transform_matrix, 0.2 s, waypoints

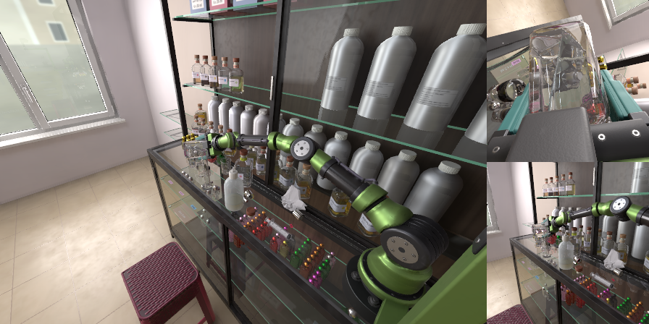R 793 17 136, 88 18 -45, 48 -26 84, 82. Camera 46 439 569, 62 -58 -52, -68 -73 0
matrix: -0.036 0.480 0.876 0.793 0.949 -0.257 0.180 0.017 0.312 0.839 -0.447 0.136; gripper: 0.082

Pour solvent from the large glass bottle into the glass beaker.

matrix: -0.039 0.470 0.882 0.793 0.945 -0.268 0.185 0.017 0.323 0.841 -0.434 0.138; gripper: 0.072
